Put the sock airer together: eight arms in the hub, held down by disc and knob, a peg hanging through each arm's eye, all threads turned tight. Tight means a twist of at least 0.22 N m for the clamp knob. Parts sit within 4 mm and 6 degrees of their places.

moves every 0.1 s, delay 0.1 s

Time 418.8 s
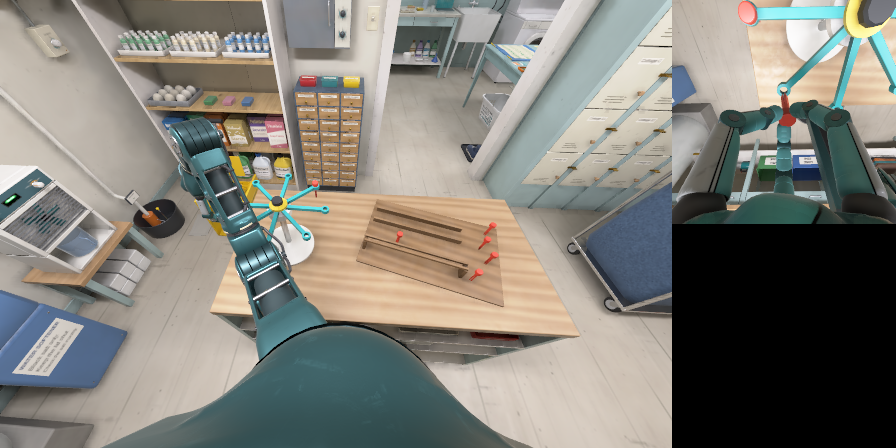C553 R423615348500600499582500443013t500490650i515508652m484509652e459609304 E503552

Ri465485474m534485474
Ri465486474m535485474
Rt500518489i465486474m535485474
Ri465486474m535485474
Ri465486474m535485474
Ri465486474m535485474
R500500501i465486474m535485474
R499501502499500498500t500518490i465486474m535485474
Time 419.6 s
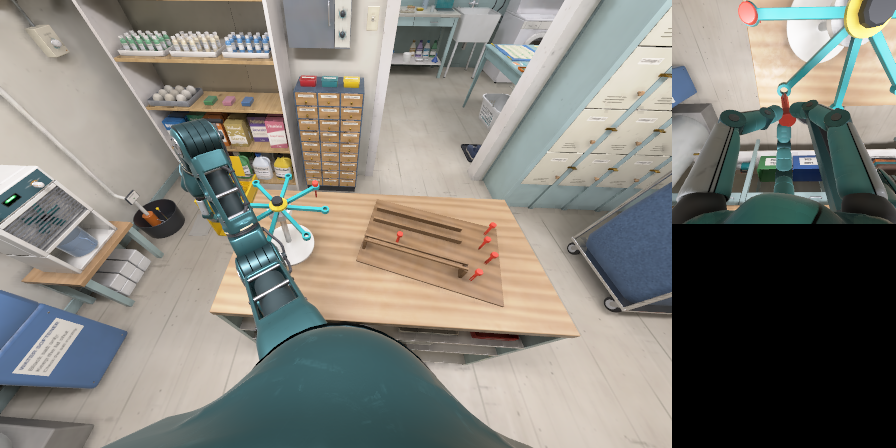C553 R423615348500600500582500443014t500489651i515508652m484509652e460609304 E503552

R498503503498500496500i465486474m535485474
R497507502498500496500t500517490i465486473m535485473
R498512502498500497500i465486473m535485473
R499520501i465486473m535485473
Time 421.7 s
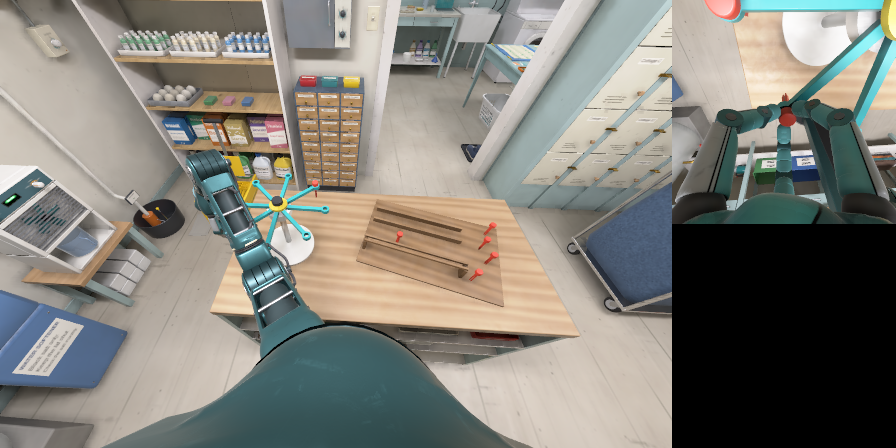C553 R422632349505600497582494443022t500485651i518510652m481511652e462617299 E503552

R501493500i504503500m495503500
R504486501501500500500t500495501m499501501
R511482502502501501500
R530485503505503503500m502499500
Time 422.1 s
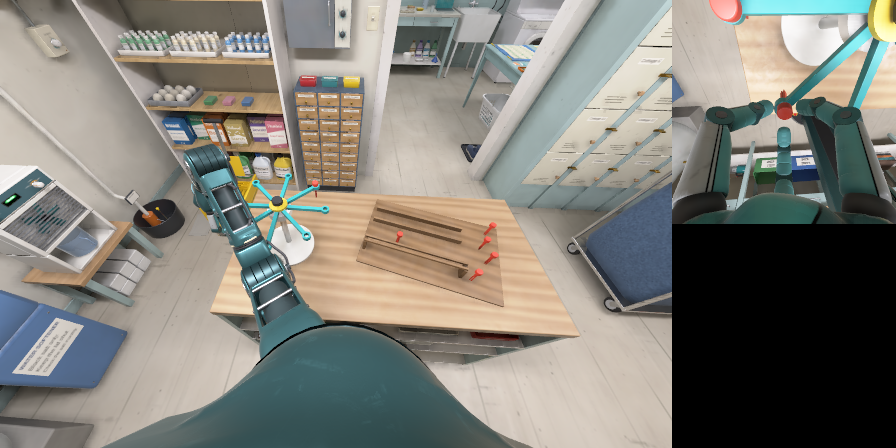C553 R424627349504600498582495442034t500476652i522513652m477513653e462615301 E503552

R551492504509506505500
R564497504513508506500
R568501504514510506500i499500500
R568504503510512504500
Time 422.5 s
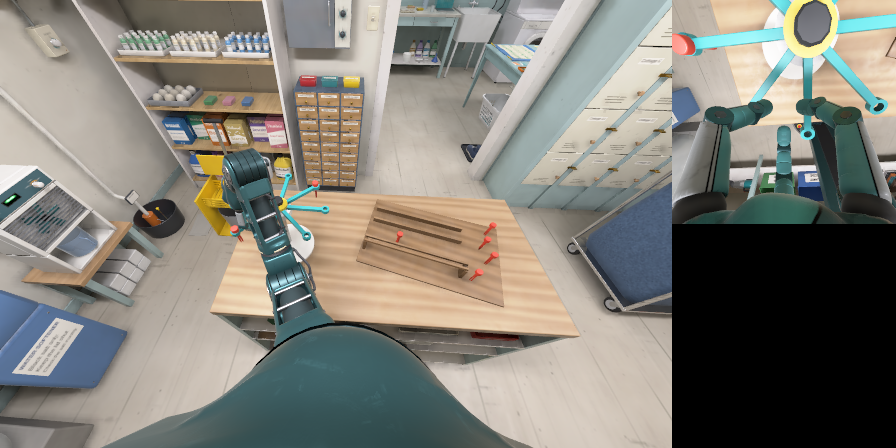C553 R445625351497599513576510436033t500476652i522513652m478513652e472623300 E503552

R567506502505512501500
R567507501502513499500
R567508500501514499500
R567508499501515499500
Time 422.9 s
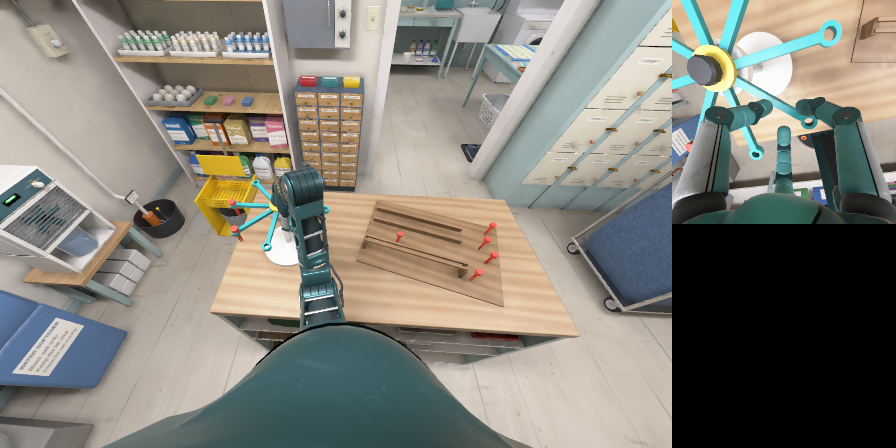C553 R478628353499598522560518422033t500476652i521512652m478512652e493633295 E503552

R567509498500515499500
R567509498500515499500
R566510497499515499500
R566510496498516499500
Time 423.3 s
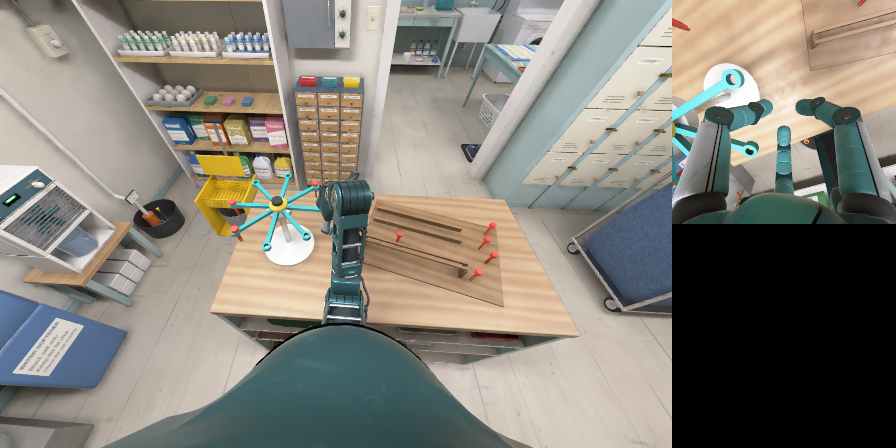C553 R503631352503598522544518412033t500476652i521512652m478512652e503635292 E503552

R566511496497516500500
R566512495495516501500
R567512494493516501500
R566512494492516502500
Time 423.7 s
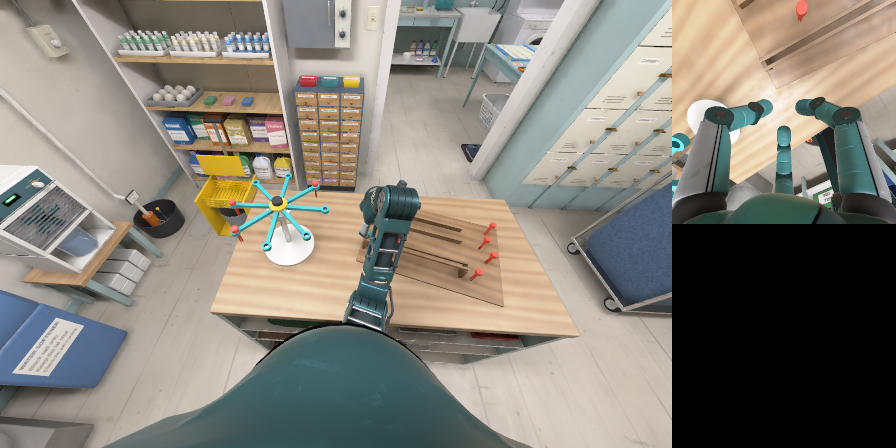C553 R535637349506599513519511402033t500476652i521512652m478512652e519635289 E503552

R566512494492515503500
R566513493493515504500
R566513491494515503500
R565514490497514502500
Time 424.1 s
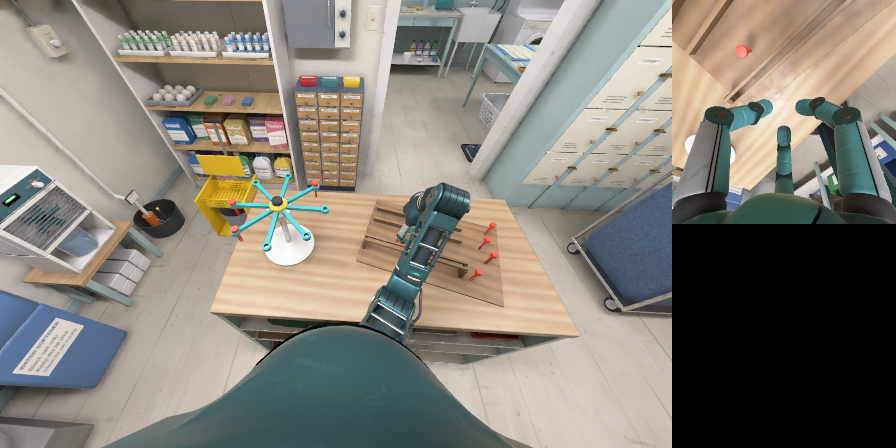C553 R560642346502600502499502400033t500476652i521512652m478512652e530631289 E503552

R565515489499514501500
R564516488500514500500
R564517488501513499500
R564519487501512499500
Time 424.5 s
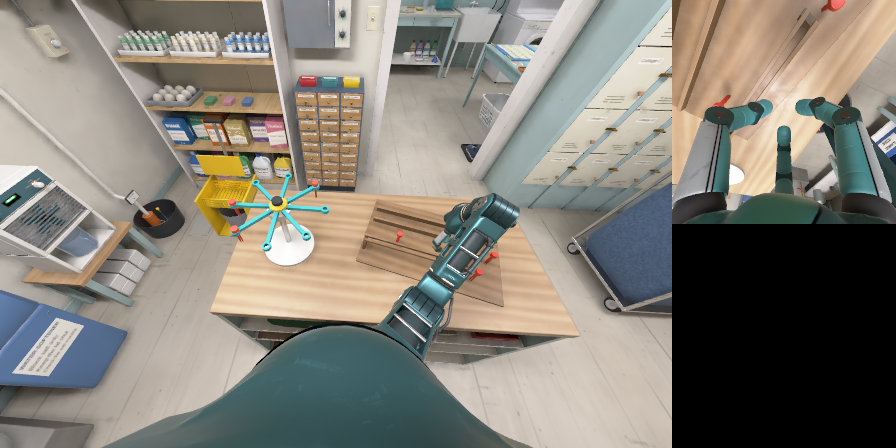C553 R591650341499600499476499403033t500475652i521512652m478512652e545624285 E503552

R562521487501510499500
R558525487501509499500
R551528487501507498500
R534527491500504498500
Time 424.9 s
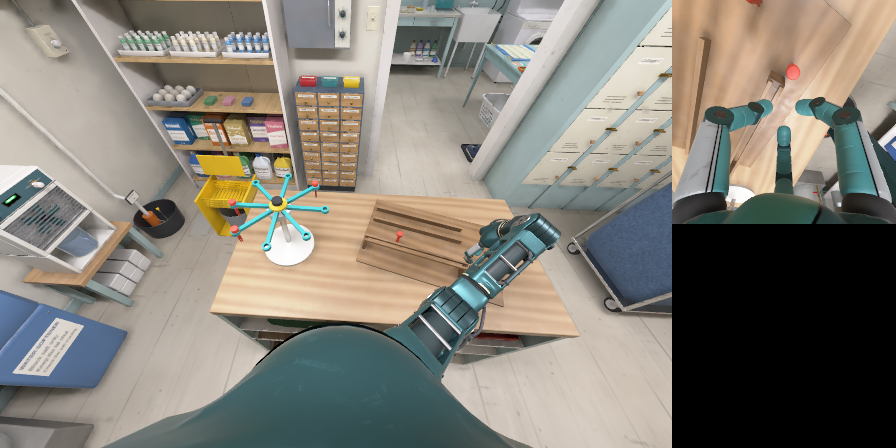C553 R613659335499600499464499407033t500475652i521512652m478512652e554618283 E503552

R517523496
R505515500
R501508501501500499500
hold
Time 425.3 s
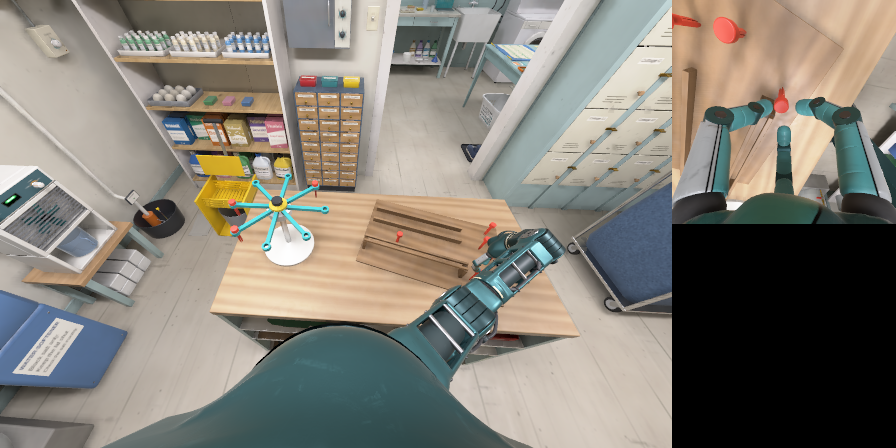C553 R620667333500600499462499408033t500475652i521512652m478512652e559614281 E503552

hold
hold
hold
R499500501
hold
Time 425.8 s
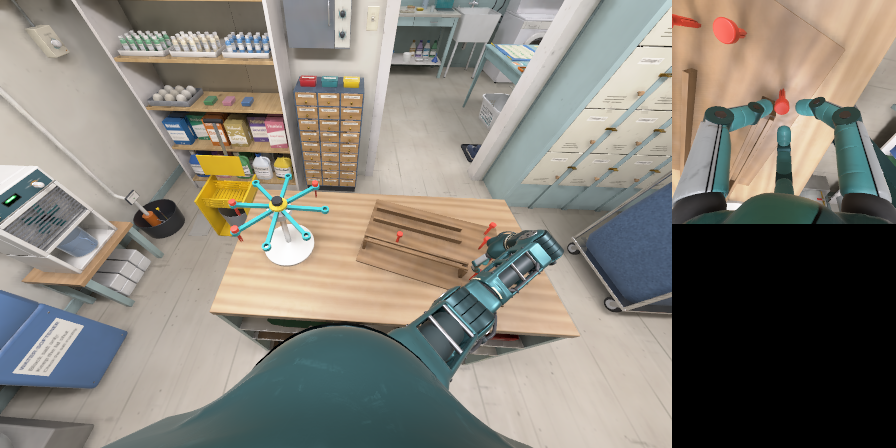C553 R620668334500600500462500408033t500475652i521512652m478512652e558614281 E503552

hold
hold
R499504501
R498509502
R498513502
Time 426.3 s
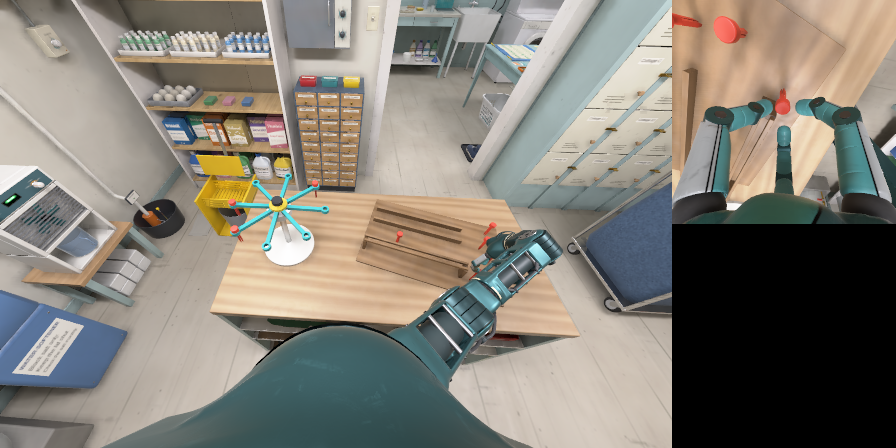C553 R620669334500600500462500408033t500475652i521512652m478512652e558614281 E503552

R499514501
R499511500
R500506500
R500503500
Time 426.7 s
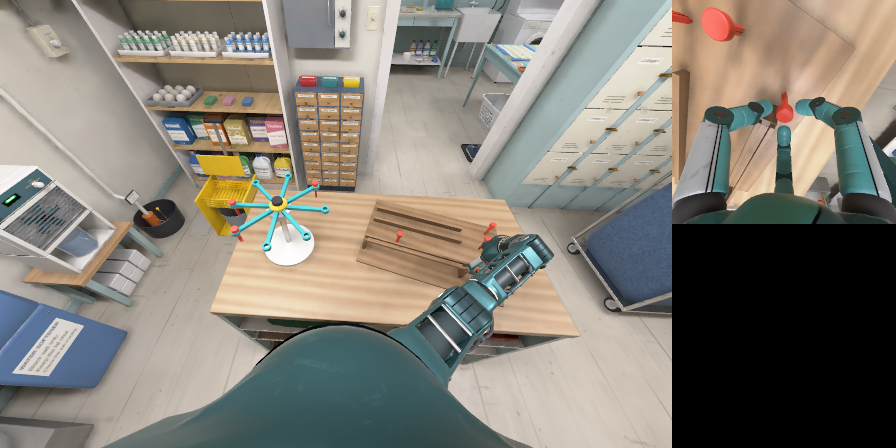C553 R619674334500600500462500408033t500475652i521512652m478512652e558615281 E503552

hold
hold
Rt500503500i499499500m502499500
Rt500505500i497498500m504498500
hold
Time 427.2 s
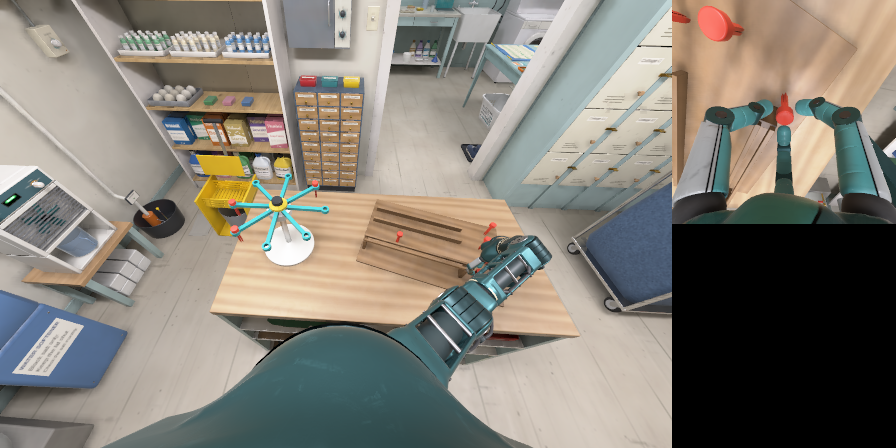C553 R620674334500600500462500408029t500478652i520512652m480512652e558615281 E503552

Rt500505500i497498500m504498500
Rt500505500i497498500m504498500
R500499500t500505500i497498500m504498500
R500496500t500505500i497498500m504498500
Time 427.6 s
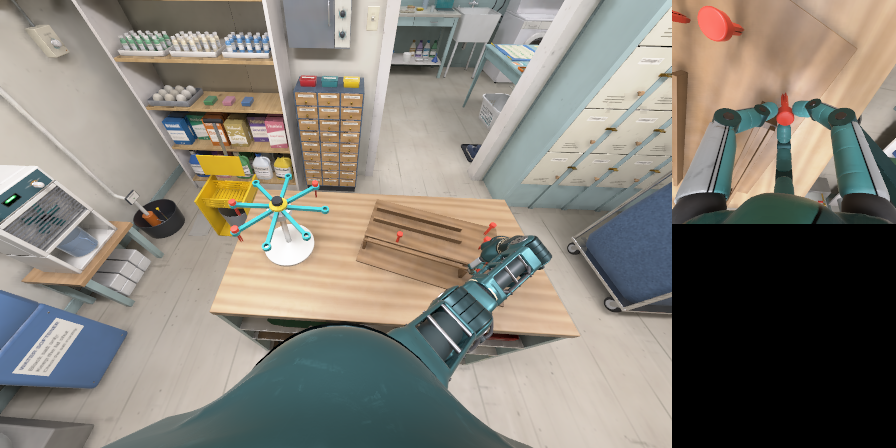C553 R620674334500600500462500408020t500484653i517510652m484509652e558615281 E503552

R500492500t500501500i500500501m501500500
R499482500t500510495i488493494m513493493
R498470500500499500500t500519488i475486483m525486483
R496454503500497500500t500526483i468481474m532481474
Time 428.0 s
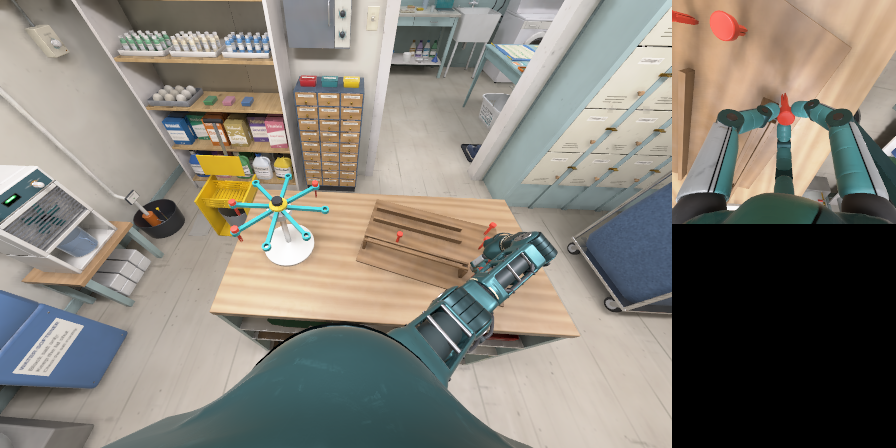C553 R619669334500600500462500407016t500486652i516509652m485508652e558615281 E503552

R493441506501495500500i469482476m531482476
R486436511501494500500t500524485
R479437516501493500500
R470442522501493501500
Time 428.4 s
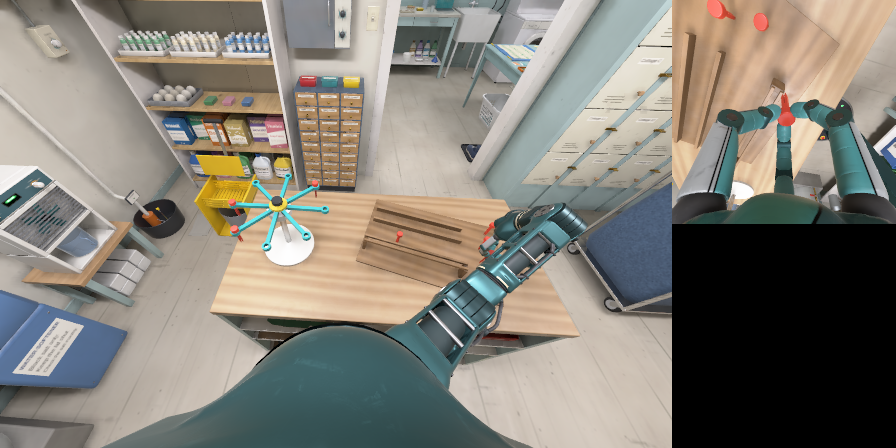C553 R614641339501600502470502405014t500487651i515509651m486508651e559610285 E503552

R463448526501492501500
R456456530501491500500
R451463532501491500500
R447471533501491501500
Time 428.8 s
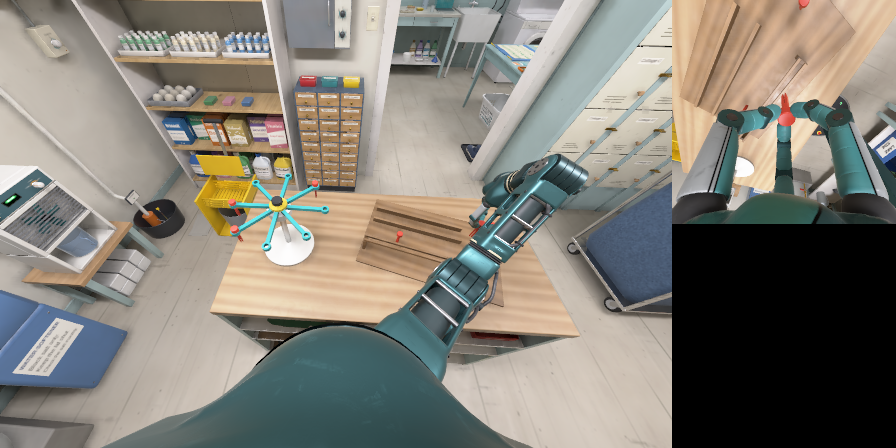C553 R596622351501600504482504402014t500487651i515509651m486508651e554605295 E503552

R444476533501491501500
R442480533501490500500
R441484533502490500500
R441488532502490500500
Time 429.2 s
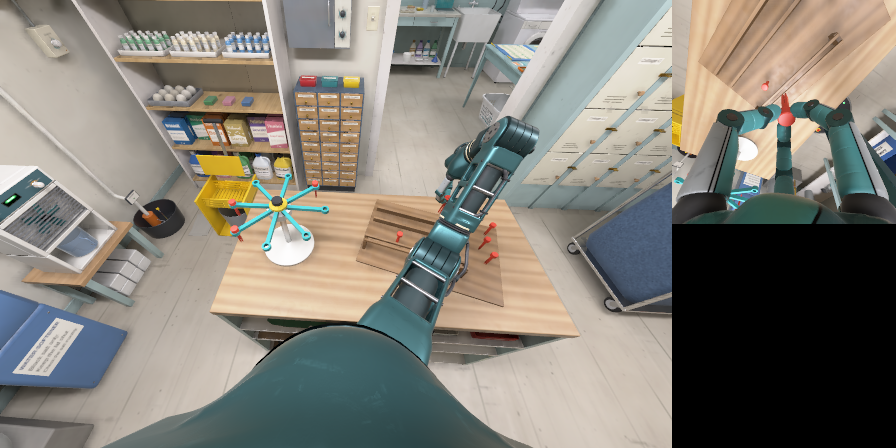C553 R571613365500600506496506400014t500487651i515509651m486508651e544603306 E503552

R440490531502490500500
R439492530502490499500
R438494529502490499500
R437495528502490500500t500520487m531483476
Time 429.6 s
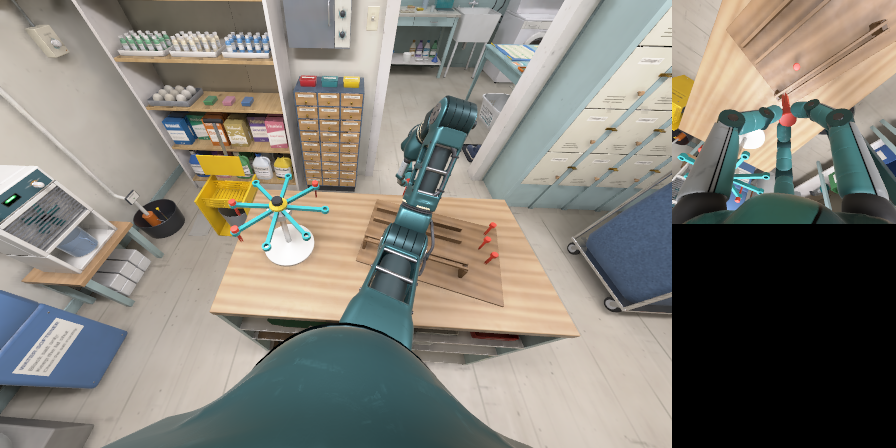C553 R545609378501600509511509401014t500489650i516509651m486508651e529602314 E503552

R437496528502490500500i468483476m531483476
R437498527502491499500i468483476m532483476
R436498526502491499500t500520488i468483476m532484476
R436499524502491499500i468483476m532484476
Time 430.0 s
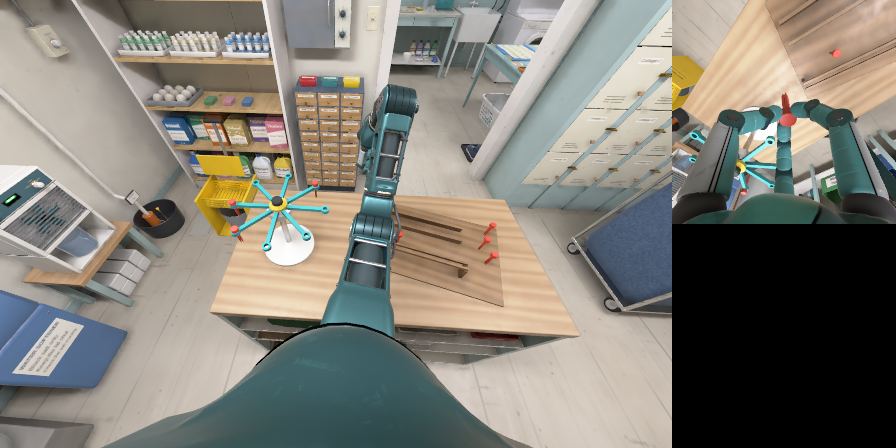C553 R518608390500599511525511404014t500489650i516509651m486508651e514599320 E503552

R436499523502491499500i468483476m532484476
R436501522502492499500i468483476m532484476
R435501522502492499500i468483476m532484476
R435502521502492499500i468484476m532484476
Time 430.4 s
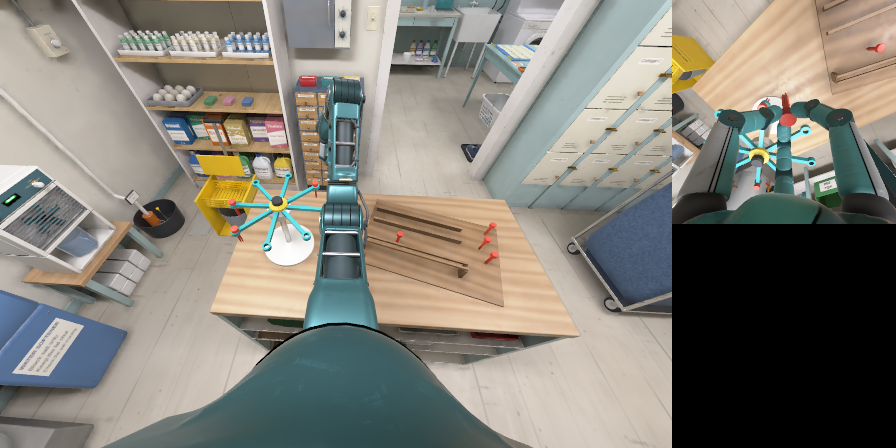C553 R490608399501599513537512408014t500489650i516509651m486508651e497594323 E503552

R435502519502493500500i467484476m532484476
R435505517502494500500i467484476m532485476
R439507515502495500500t500519488i467484475m532485476
R454509511i467484475m533485476
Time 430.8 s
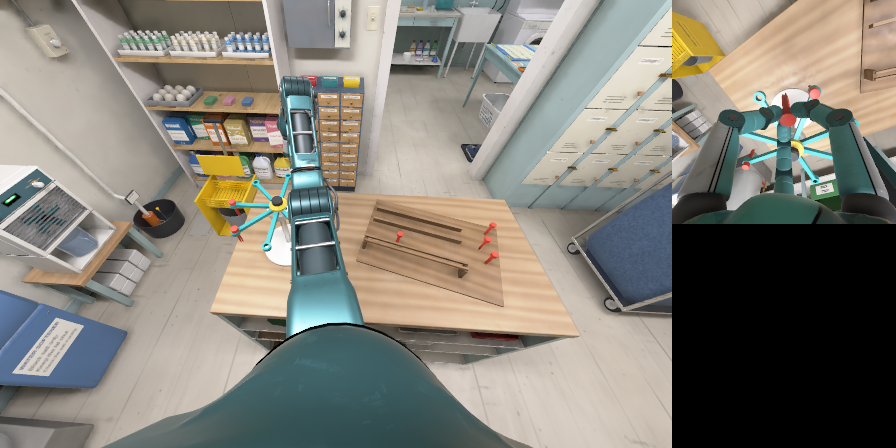C553 R463611407500599515546513412014t500489650i516509651m486508651e483584324 E503552

R470511507501499500500i467484475m533485476
R487510504i467484476m533485476
R497507501i467484476m533485476
Ri467484475m533485475
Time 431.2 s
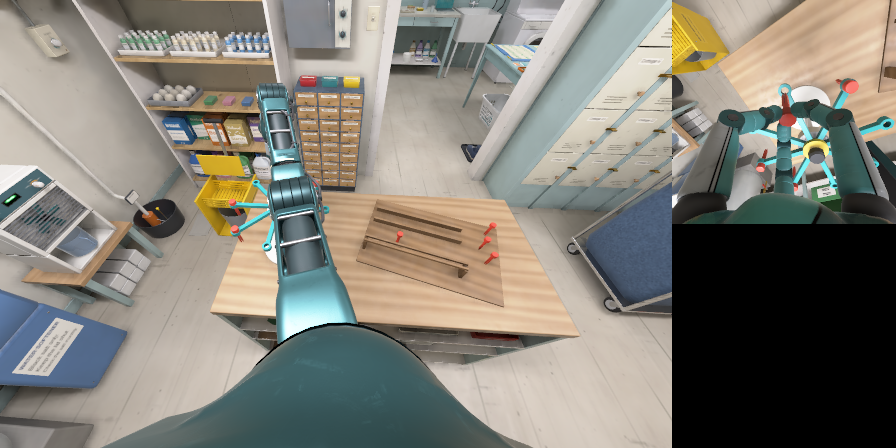C553 R454614409500599515547513413014t500489650i516509651m486508651e478581324 E503552

Ri467484475m533486476
Rt500519489i467485475m533486476
Ri466485475m533486476
Ri466485475m533486476
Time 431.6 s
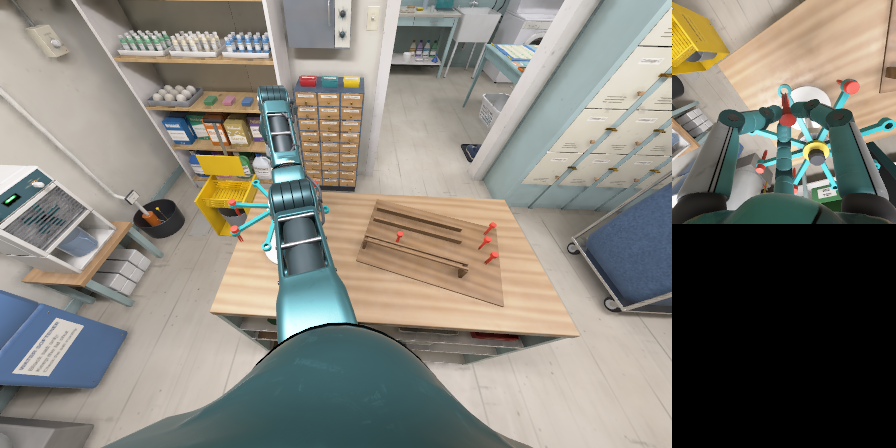C553 R454615409500599516547514413014t500489650i516509651m486508651e478582324 E503552

Ri466485475m533486476
Ri466485475m533486476
Ri466485475m534486476
R501500501t500518489i466485474m534486475
R508498501500501500500i466485474m534486475
R519496502500502500500i466485474m534486475
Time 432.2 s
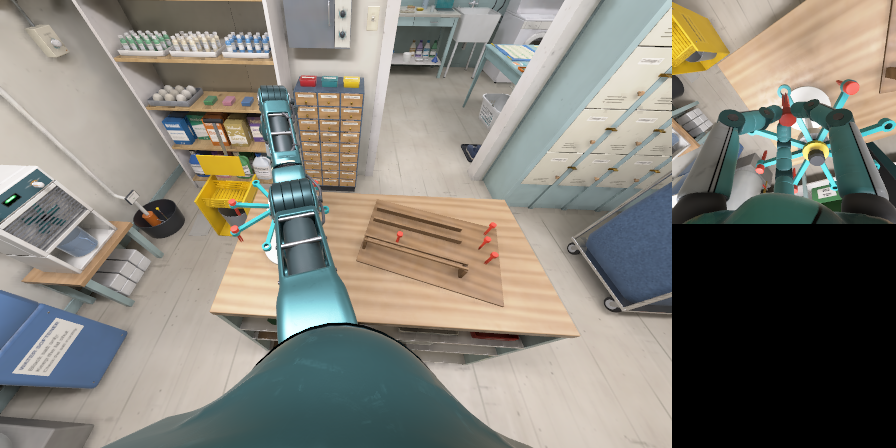C553 R456614409500599516546514412014t500489650i516509651m486508651e479582324 E503552

R536493505500505500500i466485474m534486475
R551489507500509500500i466485474m534486475
R562487508500511500500i466485474m534486475
R565488509500512500500t500518490i466485474m534486475
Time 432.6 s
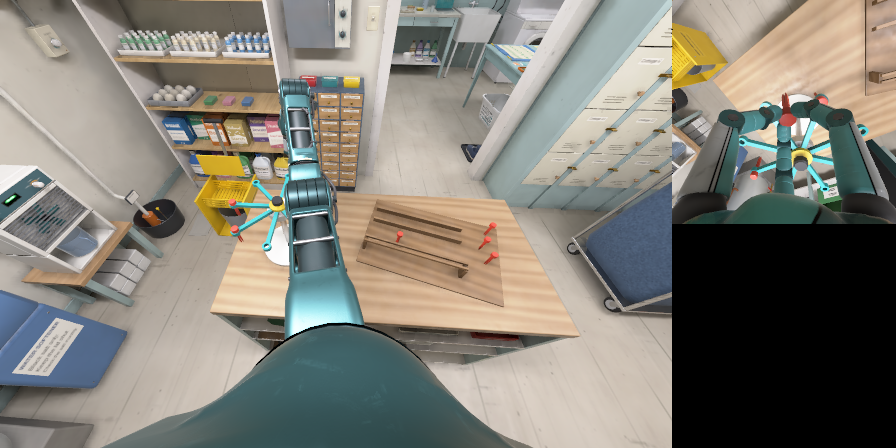C553 R475611411502599516536514408014t500489650i516509651m486508651e488582326 E503552

R560490508500511500500i466485474m534487475
R549493506500508499500t500517490i466485474m534487475
R534496504500506499500i466485474m534487475
R520498503500504500500i466485474m534487475
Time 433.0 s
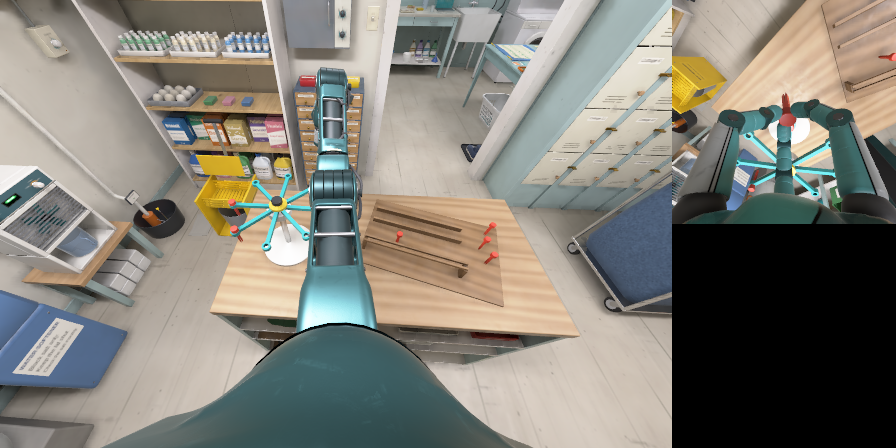C553 R497607414504599515524514404014t500489651i516509651m486508651e499577327 E503552

R509499501i465485474m534487475
Ri465485474m534487475
Ri465485474m534487475
Ri465485474m534487475
Ri465485474m534487475 B500500499
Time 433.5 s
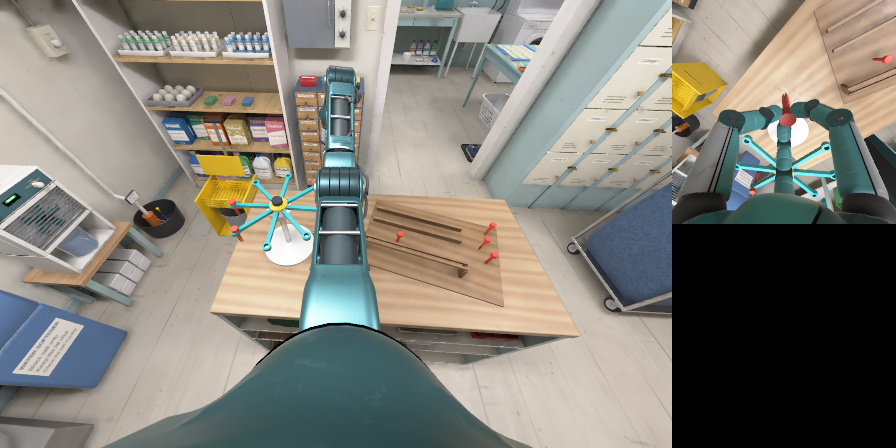C553 R499607415504599515522514404014t500489651i516509651m486508651e500577327 E503552

Rt500517491i465486474m534487475 B500500491
Ri465486474m534487475 B500500477
R502500500t500516491i465486474m535487475 B500500459
Ri465486474m535487475 B500500445
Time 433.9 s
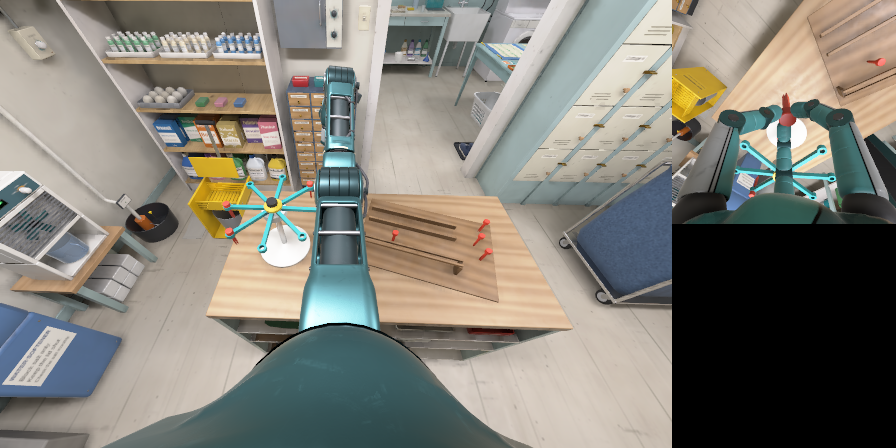C553 R499607415505599515522514404014t500489651i516509651m486508651e501577327 E503552

R504500500i465486474m535487475 B500500436
Ri465486474m535487475 B500500431
Ri465486474m535487475 B500500430
Ri465486474m535487475 B500500434
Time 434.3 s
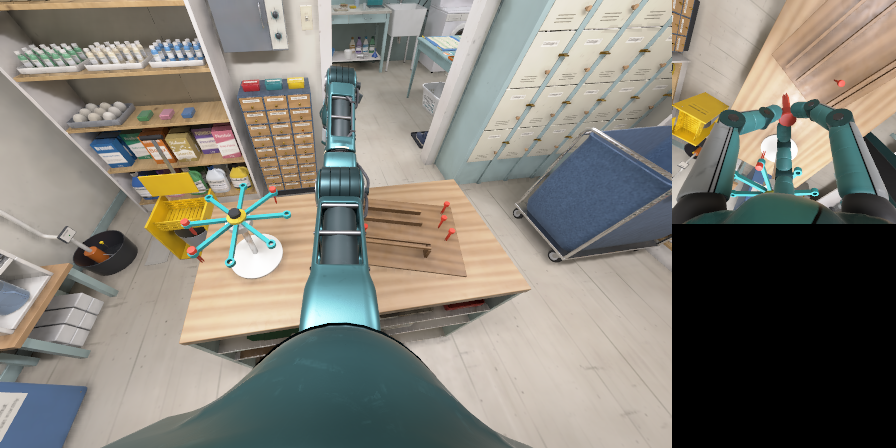C553 R500607415504599515522514404014t500489651i516509651m486508651e500577327 E503552

Ri465486474m535487475 B500500444
Ri465486473m535488474 B500500456
R498500500i465486473m535488474 B500500472
Ri465486473m535488474
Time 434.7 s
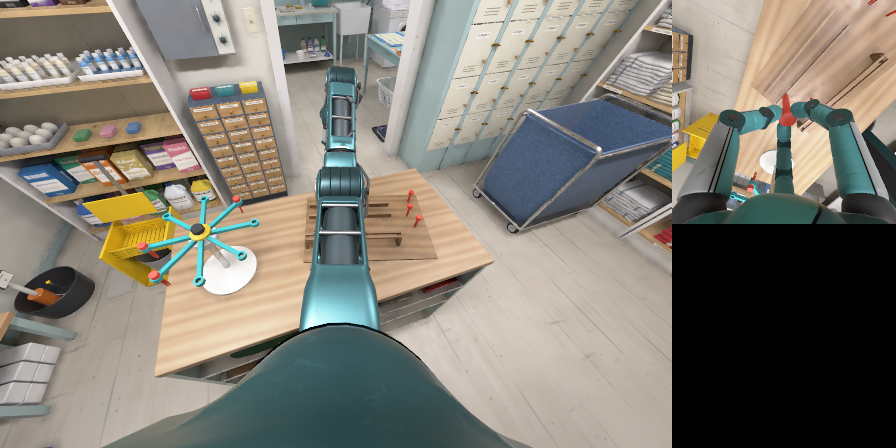C553 R499607415504599515522514404014t500489651i516509651m486508651e500577327 E503552

R496500500t500515491i465486473m535488474 B493500507
Ri465486473m535488474 B482500526
R497498498i465486473m535488474 B469499543
R497495494i465486473m535488474 B459498557
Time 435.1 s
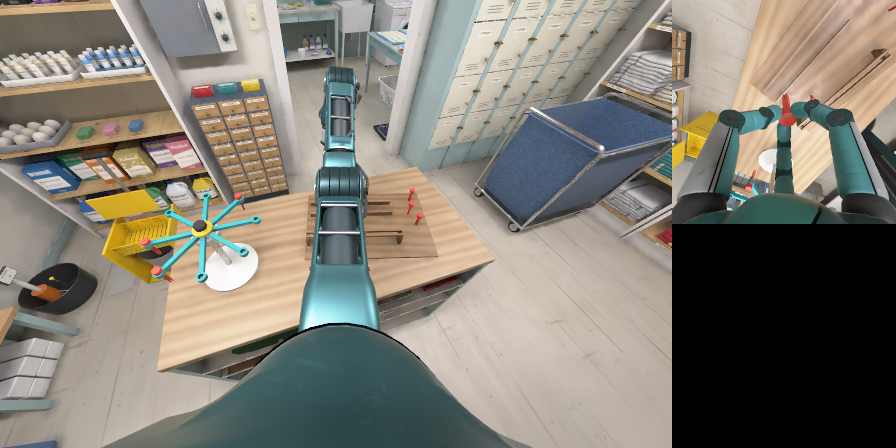C553 R499608414504599514522513403014t500488651i516509651m486508651e500576325 E503552

R497495494t500515492i465486473m535488475 B452497565
Ri464486473m535488474 B450497568
R500500500i464486473m535488474 B452497565
Ri464486473m535488474 B457497559
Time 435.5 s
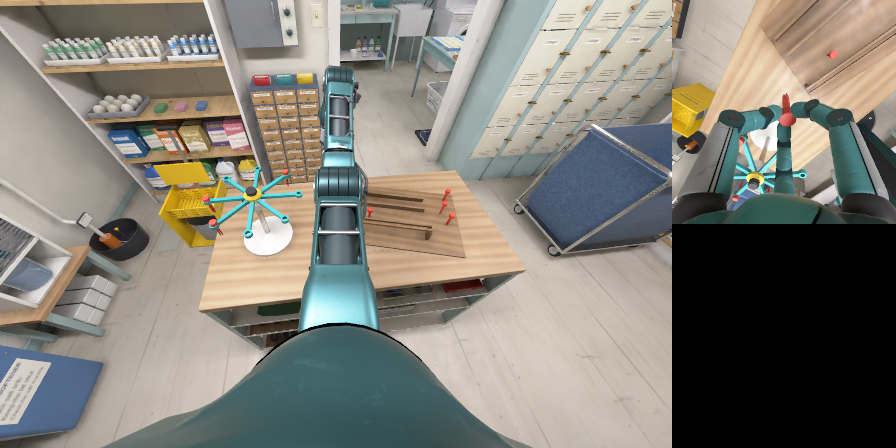C552 R499607415504599515522514404014t500488651i516509651m486508651e503576331 E503552

Ri464486473m535488474 B465498547
R502501502i464486473m535488474 B476499530
R503501502i464486473m535488474 B489500513
R505502503t500514492i464486473m535488474 B504500510
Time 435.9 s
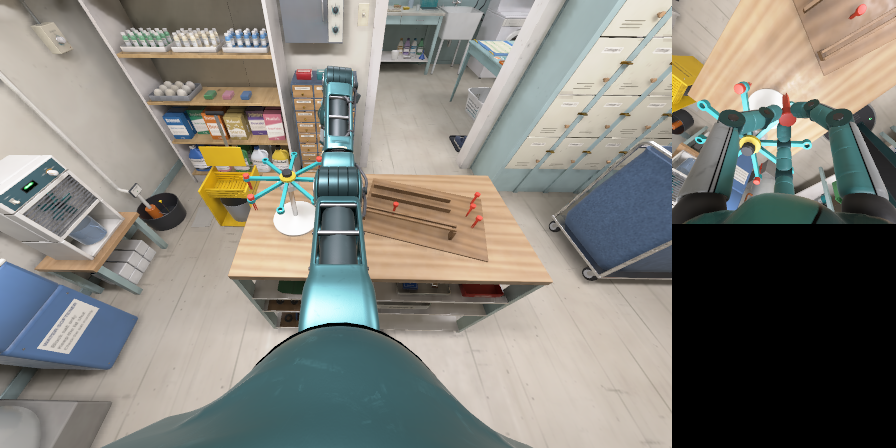C552 R499606415505599516522514404014t500488651i516509651m486508651e500577329 E503552

Ri464486472m535488474 B519500522
R500504505i464486472m535488474 B532501540
R496503505i464487472m535488474 B542502556
R494502503i464487472m535488474 B548503565
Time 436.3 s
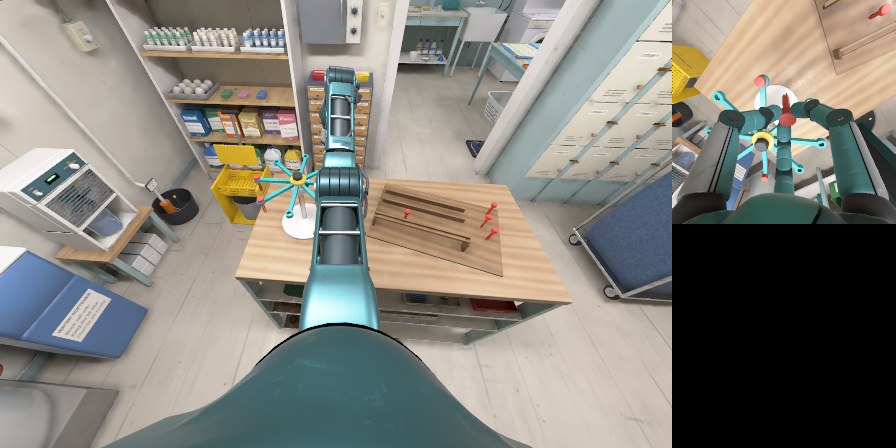C553 R498607415504599515522514404014t500488651i515509651m486508651e499577328 E503552

Ri464487473m536489475 B552503568
Rt500514493i464487473m536489474 B551503566
Ri464487473m536489474 B547502560
Ri464487473m536489474 B538502551
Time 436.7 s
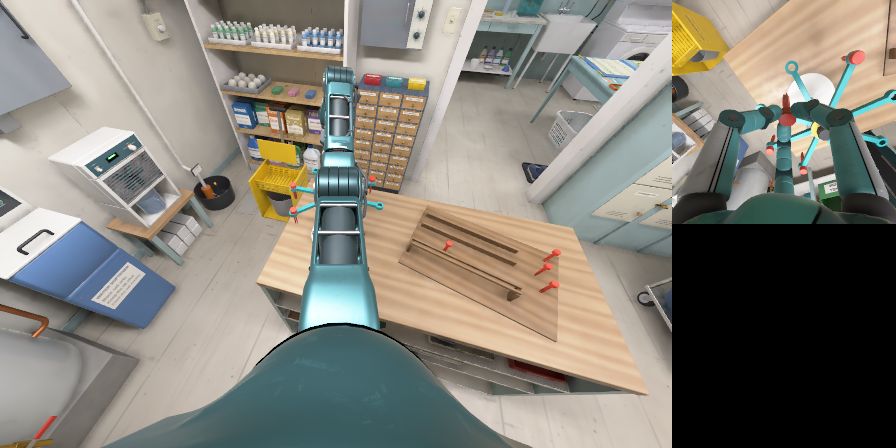C553 R498607414504599515522514403014t500488651i515509651m486508651e502576324 E503552

Ri464487473m536489474 B527501536
Ri464487473m536489474 B514500518
R502496495i464487473m536489474
R504497495i464487473m536489474
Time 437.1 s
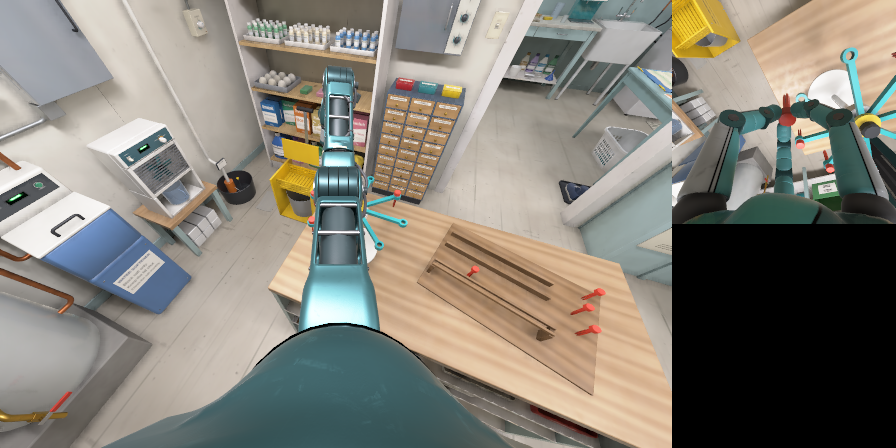C553 R499608414505599514522513403014t500488651i515509651m486508651e500576326 E503552

Rt500513493i464487473m536489474
Ri464487473m536489474
Ri464487473m536489474
Ri464487473m536489474
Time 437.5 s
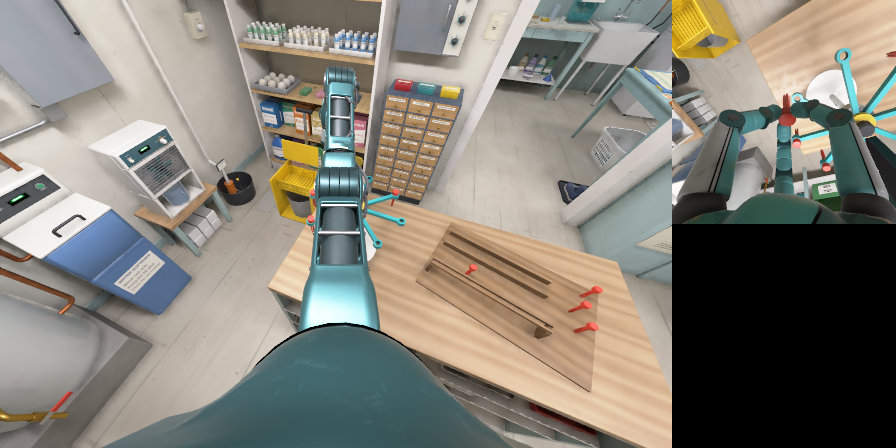C553 R499607415504599515522514404014t500488651i515509651m486508651e500577327 E503552

Ri464487473m536489474
Ri464487473m536489474
Ri464487472m536489474
Ri464487472m536489474
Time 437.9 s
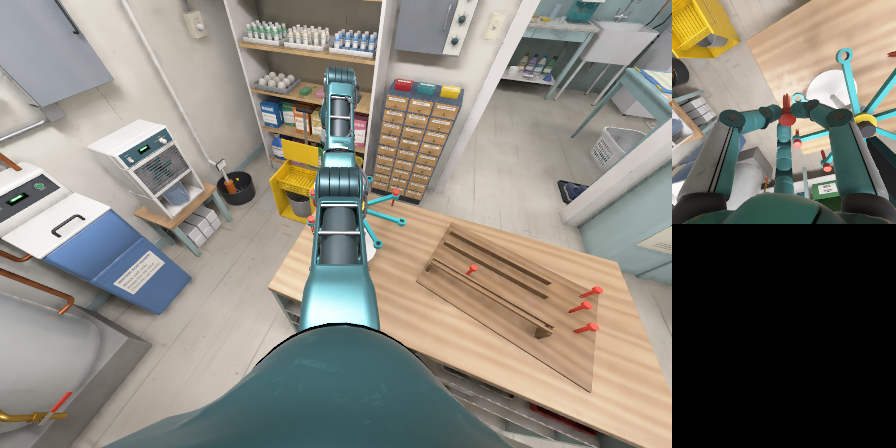C553 R499607415504599515522514404014t500488651i515509651m486508651e500577328 E503552

R505501499i464487472m536489474
R512500497499501500500i464487472m536489474
R527500493498503500500i464487473m536489474
R542499488497505500500i464487473m536489474
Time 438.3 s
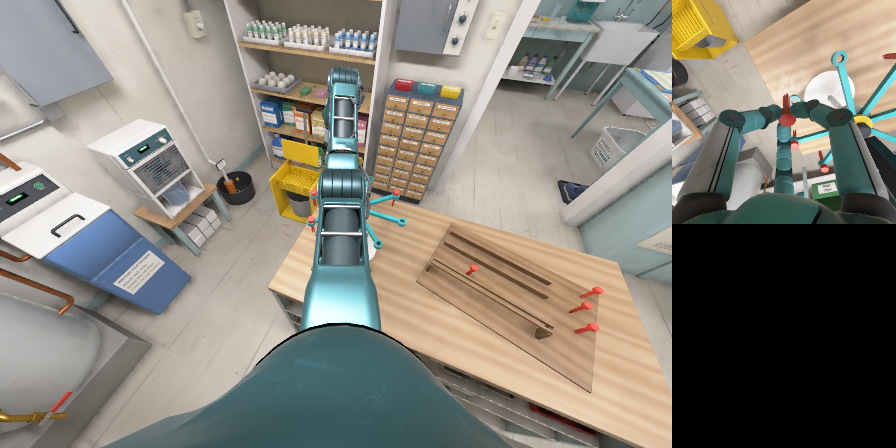C553 R503607414505599514521513403014t500488651i515509651m486508651e502578327 E503552

R552503486497506500500i464487473m536489474
R555507486496507500500i464487473m536489474
R543512489496506500500t500512494i464487473m536490474
R524516493i463487473m536490474
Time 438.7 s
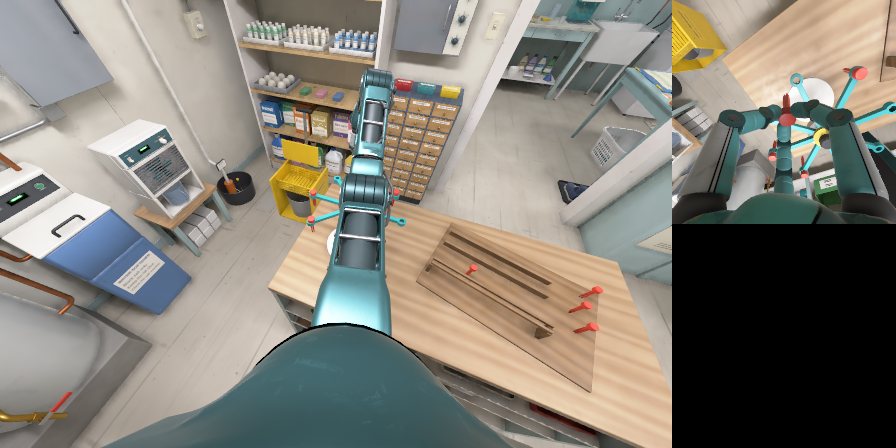C553 R524609408506599509512508401014t500488651i515509651m486508651e512580326 E503552

R509515497499501500500i463488473m536490474
R502510499i463488473m536490474
R500504500500501499500i463488473m536490474
Ri463488473m536490474
